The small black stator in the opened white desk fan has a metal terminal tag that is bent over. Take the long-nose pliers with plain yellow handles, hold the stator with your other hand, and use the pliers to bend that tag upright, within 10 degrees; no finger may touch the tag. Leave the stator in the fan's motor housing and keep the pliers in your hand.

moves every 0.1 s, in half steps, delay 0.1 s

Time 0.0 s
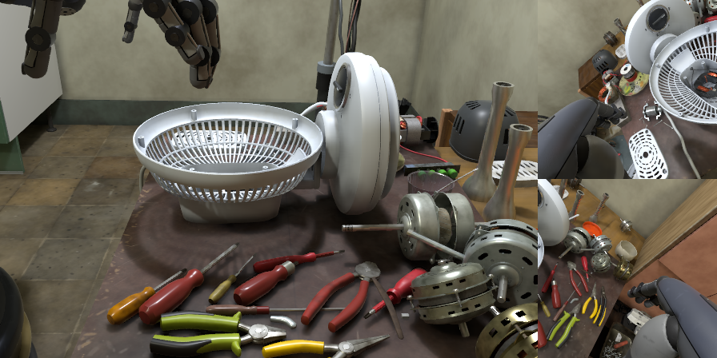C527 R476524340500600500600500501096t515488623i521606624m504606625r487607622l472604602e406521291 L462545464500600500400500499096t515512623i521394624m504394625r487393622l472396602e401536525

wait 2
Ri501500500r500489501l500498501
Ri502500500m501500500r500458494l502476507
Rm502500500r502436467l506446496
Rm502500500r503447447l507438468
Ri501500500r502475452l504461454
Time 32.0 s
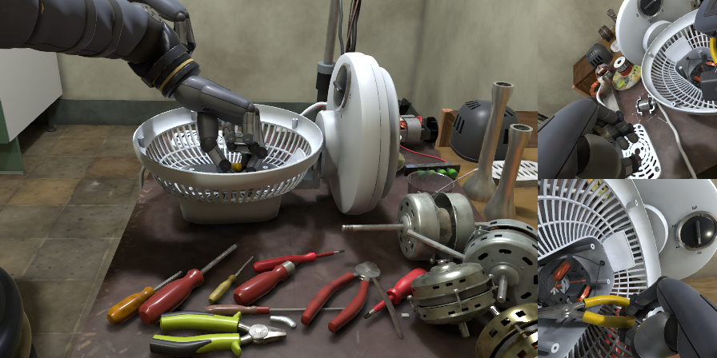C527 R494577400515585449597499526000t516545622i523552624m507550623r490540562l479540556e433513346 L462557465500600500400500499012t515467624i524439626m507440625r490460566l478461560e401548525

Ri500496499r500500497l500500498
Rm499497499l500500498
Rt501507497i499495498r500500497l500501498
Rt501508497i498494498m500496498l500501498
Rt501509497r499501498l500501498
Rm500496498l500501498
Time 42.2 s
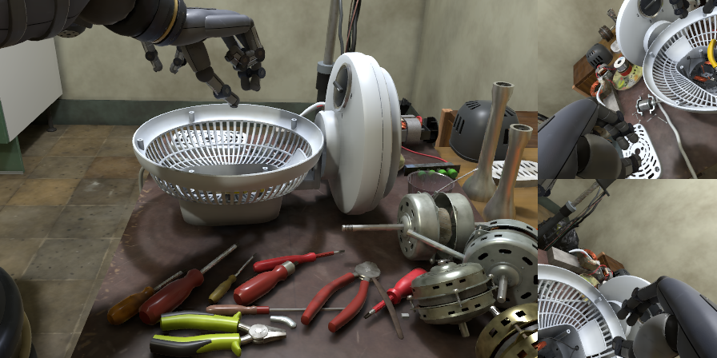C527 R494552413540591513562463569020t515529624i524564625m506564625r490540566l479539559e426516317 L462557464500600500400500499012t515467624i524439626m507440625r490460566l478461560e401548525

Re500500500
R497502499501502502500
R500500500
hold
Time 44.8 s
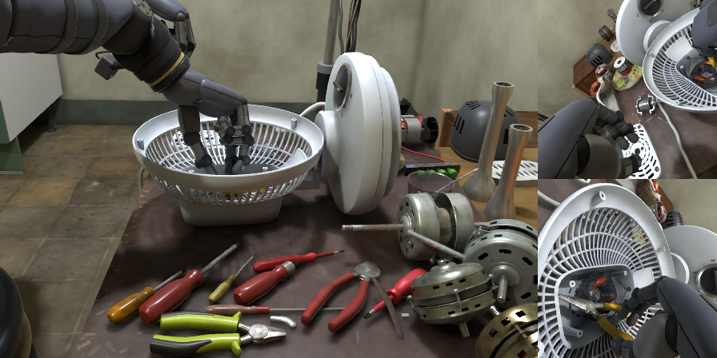C527 R489577407524589461574510567020t515529624i524564625m506564625r490540566l479539559e432514336 L462557465500600500400500499012t515467624i524439626m507440625r490460566l478461560e401548525

R504502494510498502500
R506506489515496504500
R505510487516494506500e492508466
R506512489512496503500
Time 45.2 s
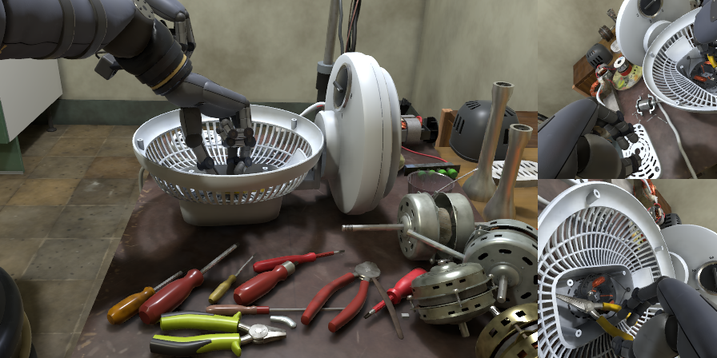C527 R490578405523592468572506569020t515529624i524564625m506564625r490540566l479539559e431516331 L462557465500600500400500499012t515467624i524439626m507440625r490460566l478461560e401548525

R504512494507498501500
R501512497
R503508497
hold
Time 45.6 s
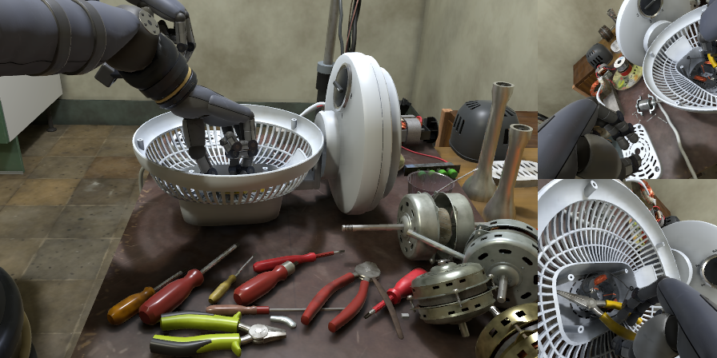C527 R491581404522594473571504570020t515529624i524564625m506564625r490540566l479539559e430517329 L462557465500600500400500499012t515467624i524439626m507440625r490460566l478461560e401548525

hold
hold
hold
R503502501492504508500
R503504503485508515500t500501500
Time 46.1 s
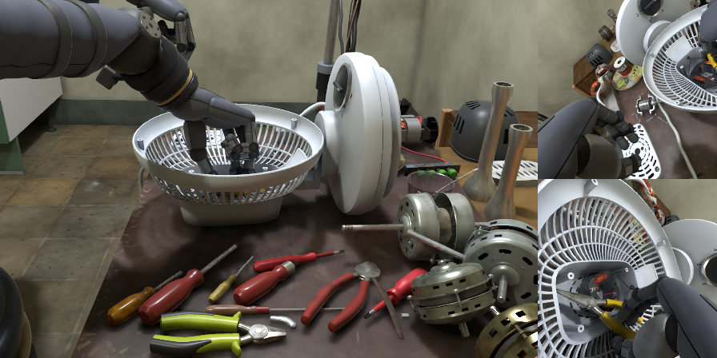C527 R491581404520594471572507569020t515529624i524564625m506564625r490540566l479539559e431517330 L462557464500600500400500499012t515467624i524439626m507440625r490460566l478461560e401548525

R504504505480510519500t500505499i500498500m500497499r500500499
R503504503481510517500t501511497i499495499m500495498r500500497l500500498
R503502503484508513500t501516495i499492498m500492497
R503504503489506511500t499497501i500500501m500501501r500500501l500500501
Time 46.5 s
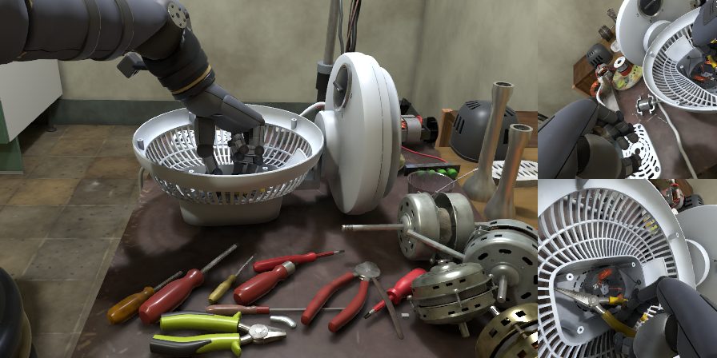C527 R491582404506590458574525562009t516537623i523560625m506561624r490540564l479539558e433516341 L462557465500600500400500499012t515467624i524439626m507440625r490460566l478461560e401548525

Rt499493502i501502501
R500502500498500501500t499492502i501503501
Rt500496501i500501500
R500500500t500499500m500502501
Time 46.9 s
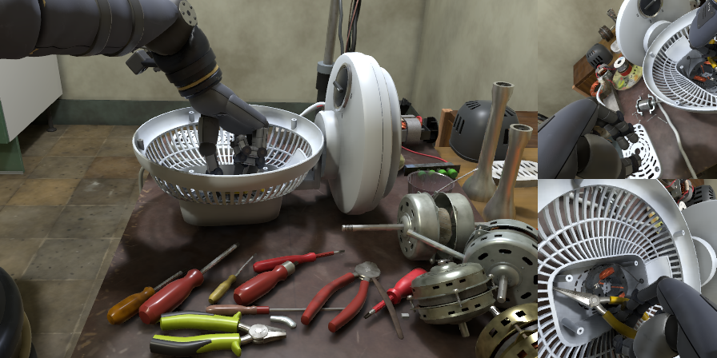C527 R492582404503589455574528561018t515530625i524563626m506562625r490540566l479539560e433516343 L462557464500600500400500499012t515467624i524439626m507440625r490460566l478461560e401548525

Rt500506500i500495500m500497501
Rt500507500i500494500m500496501
Ri500494500m500495500
Rt500506500i500493500m500494500
Rt501506498i499497499m500497499
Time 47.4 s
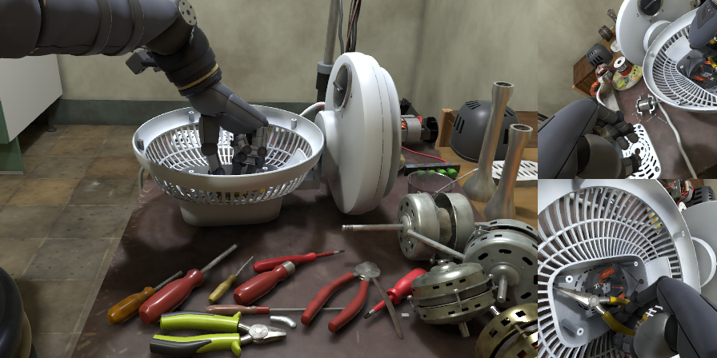C527 R492582405503589455574528561009t515534625i524558626m506558626r490540566l479539560e433516343 L462557465500600500400500499012t515467624i524439626m507440625r490460566l478461560e401548525

Rt501514495i498494497m500495497r500500497l500500498
Rt502521491i498491495m499492495
Rt502522491m499491495r500500497l501500497
Ri498489496r500500497l501501497
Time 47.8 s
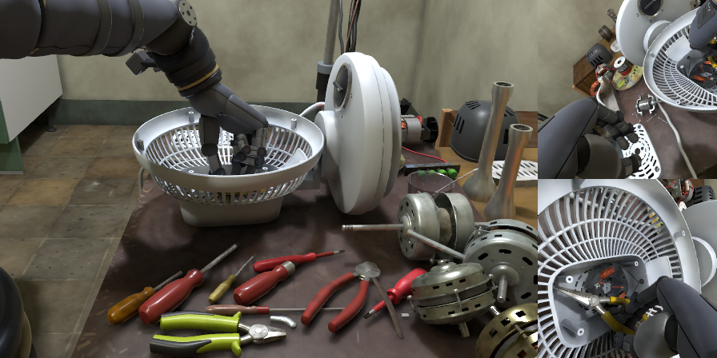C527 R492582405503589455574528561006t515536624i524557625m506558625r490540564l479539558e433516343 L462557465500600500400500499012t515467624i524439626m507440625r490460566l478461560e401548525

Rt502520492r500500497
Rr500500497l500500498
Rm500490496r500500497l500500498
hold
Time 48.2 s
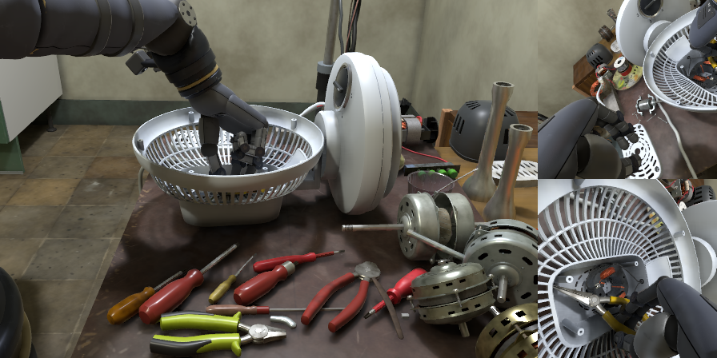C527 R492582405503589455574528561006t515536624i524557626m506558625r490540561l479540555e433516343 L462557465500600500400500499012t515467624i524439626m507440625r490460566l478461560e401548525

Rr500501497l500501498
hold
hold
R500498500t503524490i498488495m498489494r499501499l500501498
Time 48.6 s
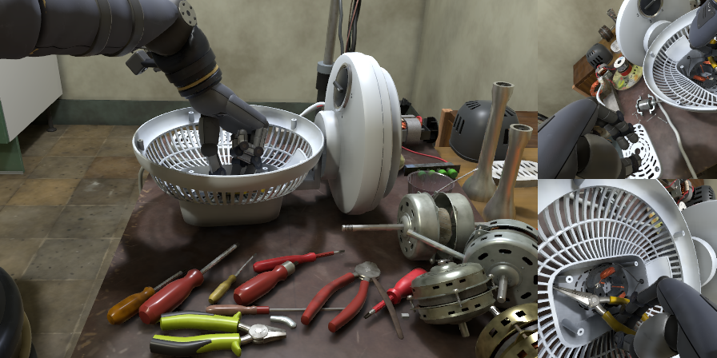C527 R492582405503589455574528561006t515536624i524557626m507558625r490541557l479541553e433516343 L462557465500600500400500499012t515467624i524439626m507440625r490460566l478461560e401548525

R502496499t504527488i497486494m498487493
R503490497t504528488r500501499
R505484496r500501499
R509478496502496499500i497485494
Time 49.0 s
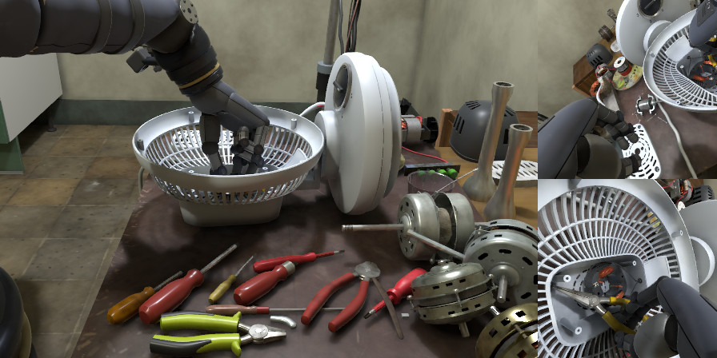C527 R492581404503589455574528561006t515536624i523557625m506557625r490542556l478542551e433515343 L462557465500600500400500499012t515467624i524439626m507440625r490460566l478461560e401548525

R511472495503492497500
R515468494504490494500
R515466494506488493500
R515470494506486493500
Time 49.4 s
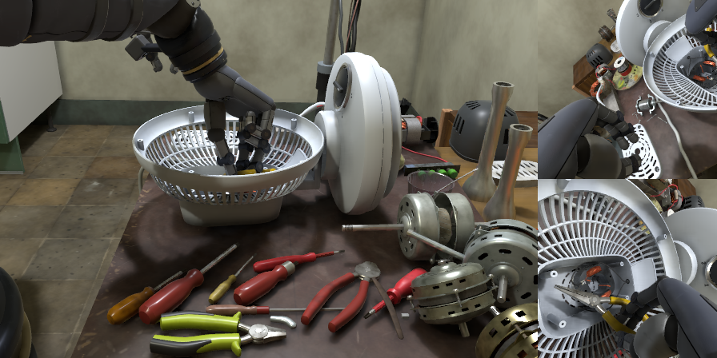C527 R495574403509590458571524567006t515537624i523557626m505557625r490542556l478542551e432514339 L462557465500600500400500499012t515467624i524439626m507440625r490460566l478461560e401548525

R513476499507482491500e494490476
R512486503508478488500
R511492506509476485500
R511494506511476485500
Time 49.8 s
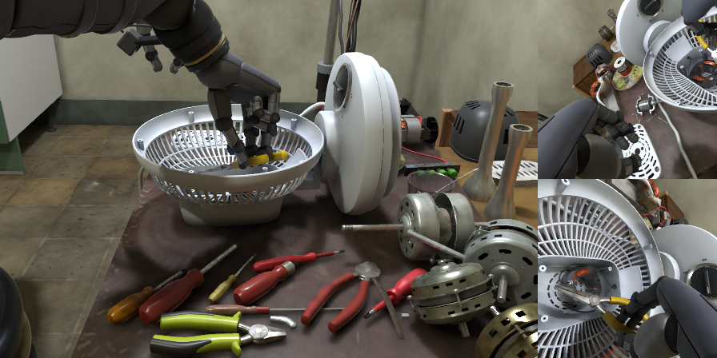C527 R499571404523591466561514578006t515537624i523557626m505557625r490542556l478542551e431513334 L462557465500600500400500499012t515467624i524439626m507440625r490460566l478461560e401548525

R512494508511474485500
R512494508511474485500
R510496509511474485500t503527488r500501500
R511496506511476485500
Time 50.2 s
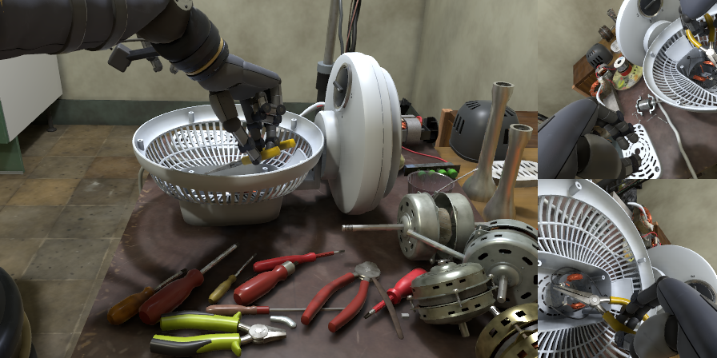C527 R502570406538590479546501589006t515537624i523557626m505557625r490542556l478542551e430517328 L462557465500600500400500499012t515467624i524439626m507440625r490460566l478461560e401548525

R511496506511476485500
R512496508511474485500
R512494508509474485500e496514484
R511496506509474485500e496516486
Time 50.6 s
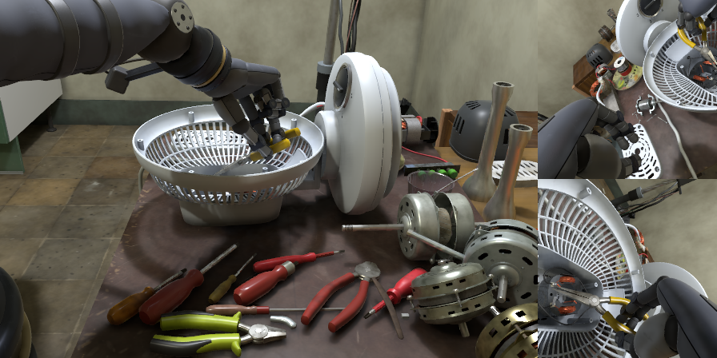C527 R505569408551586493528491595006t514537624i523557626m505558625r490543556l478542551e429520324 L462557464500600500400500499012t515467624i524439626m507440625r490460566l478461560e401548525

R513496505511474485500e497522488
R513496505511474485500e497526488
R512496508511476485500
R511502506508482488500
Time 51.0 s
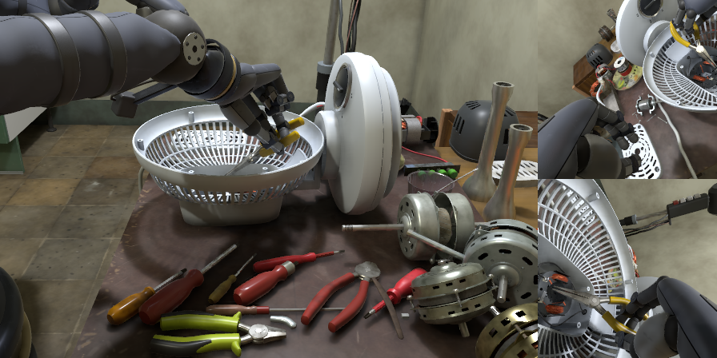C527 R508568410560579510509481598006t514537624i523557626m505558625r490543556l478542551e428526322 L462557465500600500400500499012t515467624i524439626m507440625r490460566l478461560e401548525

R508506503505486491500
R503510501502492495500
R500510500
hold
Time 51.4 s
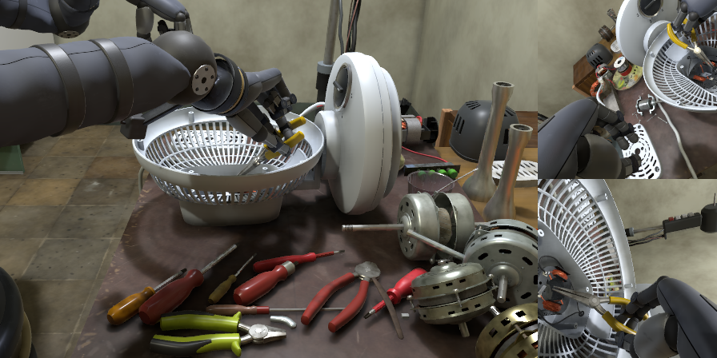C527 R509570411563576515502479598006t514537624i523557626m505558625r490543556l478542551e428531321 L462557465500600500400500499012t515467624i524439626m507440625r490460566l478461560e401548525

hold
R500500500
hold
R500500500502498499500
R503504503505494502500
R509510505509488505500t502527489
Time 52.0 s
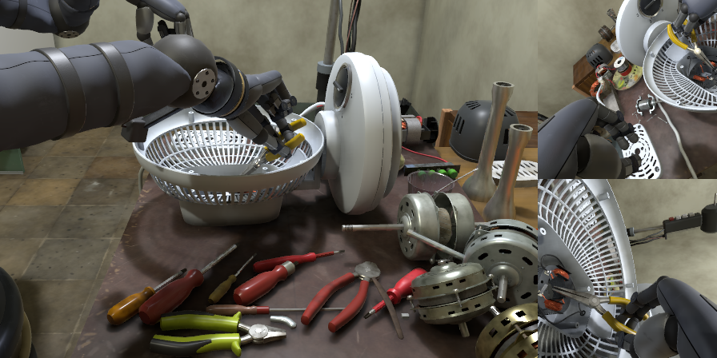C527 R509570411563576517500478598006t514537624i523557626m505558625r490543556l478542551e428533322 L462557465500600500400500499012t515467624i524439626m507440625r490460566l478461560e401548525

R509512507509486505500
R504512505509488505500
R498508501505492502500
R494506501
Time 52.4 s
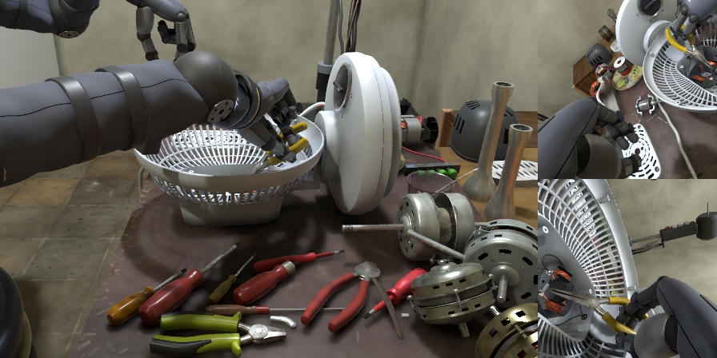C527 R511573412558577527493472596006t513536624i523556625m505558625r490543556l478542551e427540325 L462557465500600500400500499012t515467624i524439626m507440625r490460566l478461560e401548525

R494506501
R496504500
R499504498
hold
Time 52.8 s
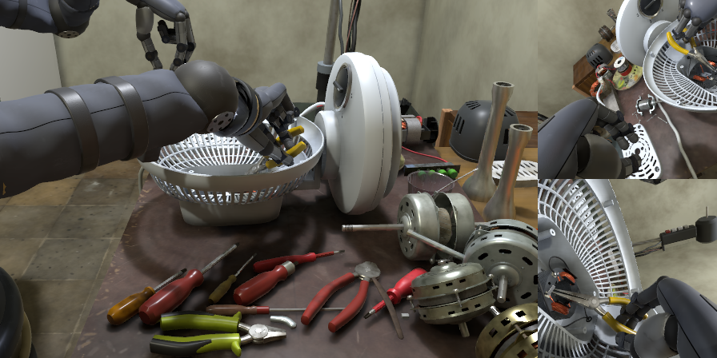C527 R510574412558577527492472596006t513536624i523556625m505558625r490543556l478542551e427541324 L462557465500600500400500499012t515467624i524439626m507440625r490460566l478461560e401548525

R497502503
R496500506
R496498506
R497498508t504527488
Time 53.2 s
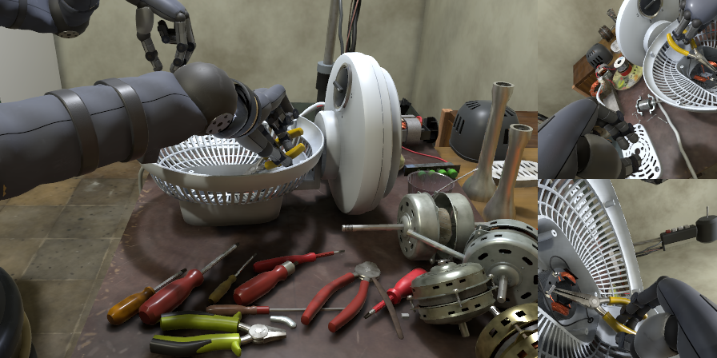C527 R510574413558577527492472596006t513536624i523556625m505558625r490543556l478542551e427541324 L462557465500600500400500499012t515467624i524439626m507440625r490460566l478461560e401548525

R495498509
R495500509
R496498506
R496498506
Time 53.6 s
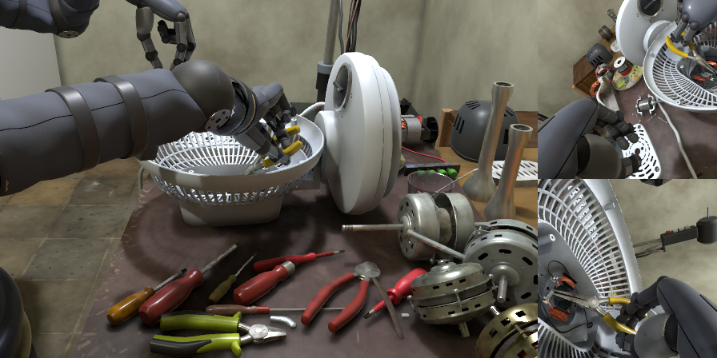C527 R509574415558577527492472596006t513537624i523556625m505558625r490543556l478542551e427541325 L462557465500600500400500499012t515467624i524439626m507440625r490460566l478461560e401548525

hold
R499500503
hold
hold
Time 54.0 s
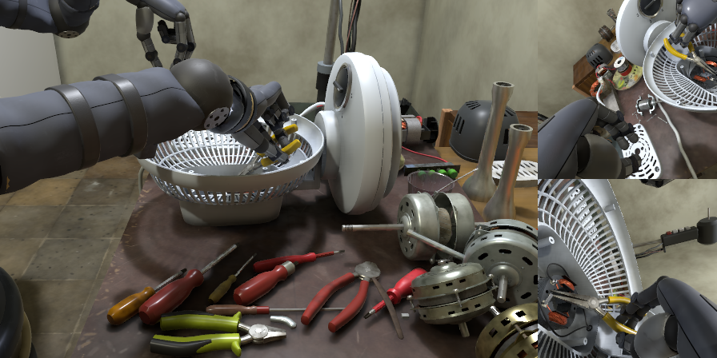C527 R508574415558577527492472596006t513537624i523556625m505558625r490543556l478542551e428541325 L462557465500600500400500499012t515467624i524439626m507440625r490460566l478461560e401548525

hold
R502500499508494503500
R504502498516488506500
R505506496518484507500
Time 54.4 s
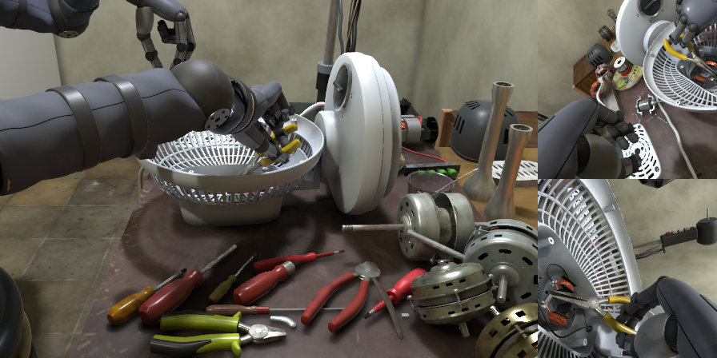C527 R509574416555577532490468594006t513537624i523556625m505558625r490543556l478542551e427545326 L462557465500600500400500499012t515467624i524439626m507440625r490460566l478461560e401548525

R507506495520484507500
R506504498520482507500t505527488m500486493
R504504500518484507500
R502502504512490503500
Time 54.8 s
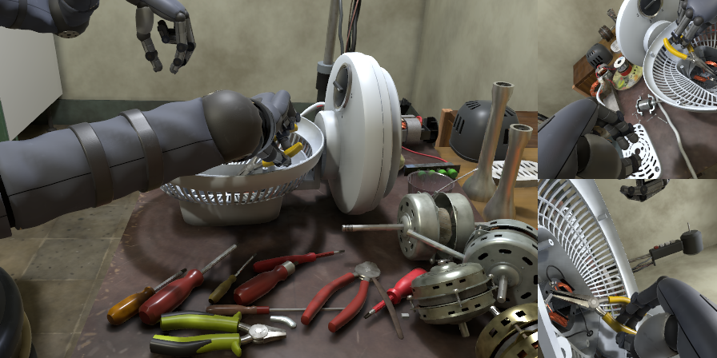C527 R509576415546574549480455587006t513537624i523556625m506558625r490543556l478542551e427551333 L462557464500600500400500499012t515467624i524439626m507440625r490460566l478461560e401548525

R498500505
R495498504
R495496504500500500500
hold
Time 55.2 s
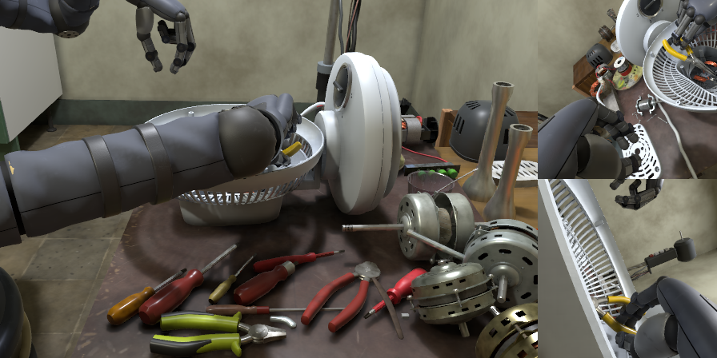C527 R509576417544572553478451585006t513537624i523556625m507558625r490543556l478542551e427552334 L462557465500600500400500499012t515467624i524439626m507440625r490460566l478461560e401548525

hold
R500494500496506500500e501486487
R499490498490512498500
R498488494483520496500t506527488i498486494m498485492
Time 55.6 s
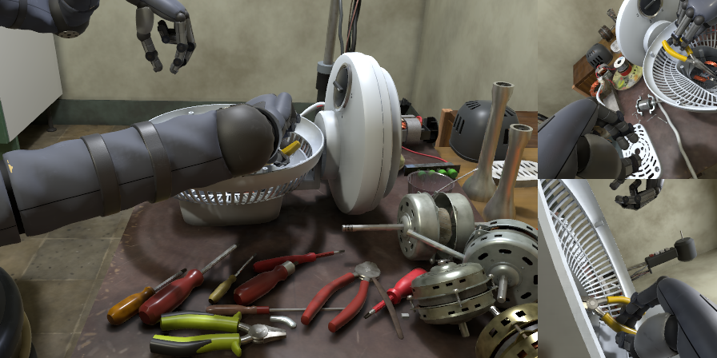C527 R509575417546573550481453586006t513537624i523556625m507558625r490543556l478542551e427550331 L462557464500600500400500499012t515467624i524439626m507440625r490460566l478461560e401547525

R497488493480528498500
R497488488478532499500
R496492486478532499500
R497496484483528501500
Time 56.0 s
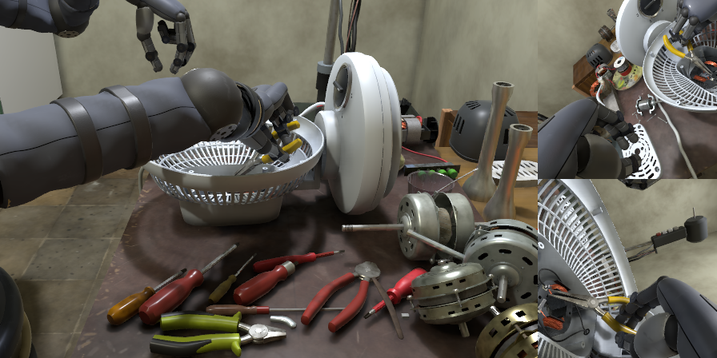C527 R509573414555579528498467595006t514537624i524556625m505558625r490543556l478542551e427537323 L462557464500600500400500499012t515467624i524439626m507440625r490460566l478461560e401548525

R498498486490522502500e505432491
R501500491494512502500e504456500
Re500482500
hold
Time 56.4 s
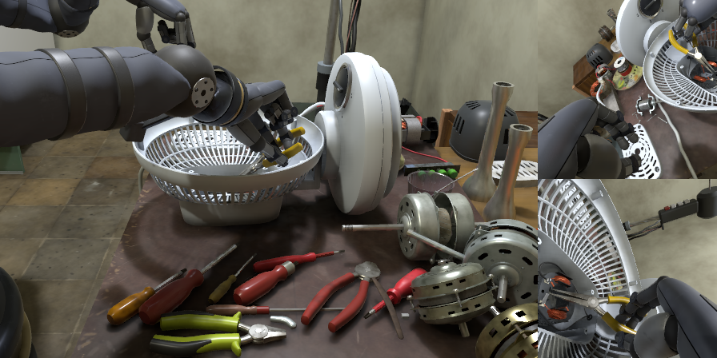C527 R509573411557581515511475596006t514537624i524556626m505558625r490543556l478542551e428528322 L462557465500600500400500499012t515467624i524439626m507440625r490460566l478461560e401547525

hold
R500494504496502500500
R500490504494502501500
R497490503492502501500
